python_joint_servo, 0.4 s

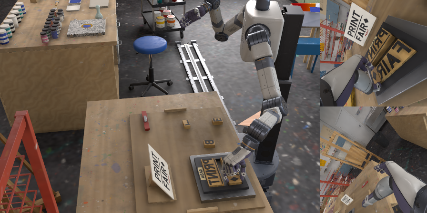R joints 31 34 -9 143 -120 77 -66, 436 -72 360, 10 98 -14, 93 -15 -35, 96, tips 15 -12 123, 21 106 124, 4 106 125, -13 107 122, -28 104 102. L joints -23 42 78 75 48 -71 -61, 164 844 59, -15 38 -91, -96 -26 5, 29, tips 15 -16 124, 15 -76 125, 7 -45 63, -10 -43 56, -22 -42 51. Torso joints 719. Base. Camera 292 1808 1092, 14 -80 -58, -99 -16 -2
right.servo_j([0.541, 0.593, -0.154, 2.500, -2.088, 1.352, -1.147])
right.gripper.move(0.096)
right.move_thumb(0.015, -0.012, 0.123)
right.move_index(0.021, 0.106, 0.124)
right.move_middle(0.004, 0.106, 0.125)
right.move_ring(-0.013, 0.107, 0.122)
right.move_little(-0.028, 0.104, 0.102)
left.servo_j([-0.401, 0.736, 1.353, 1.316, 0.834, -1.245, -1.059])
left.gripper.move(0.029)
left.move_thumb(0.015, -0.016, 0.124)
left.move_index(0.015, -0.076, 0.125)
left.move_middle(0.007, -0.045, 0.063)
left.move_ring(-0.010, -0.043, 0.056)
left.move_little(-0.022, -0.042, 0.051)
torso.move(0.719)
base.move(0.000, 0.000, 0.000)

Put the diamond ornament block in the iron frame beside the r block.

left.servo_j([-0.403, 0.738, 1.346, 1.316, 0.826, -1.247, -1.055])
left.gripper.move(0.030)
left.move_thumb(0.015, -0.015, 0.124)
left.move_index(0.015, -0.077, 0.125)
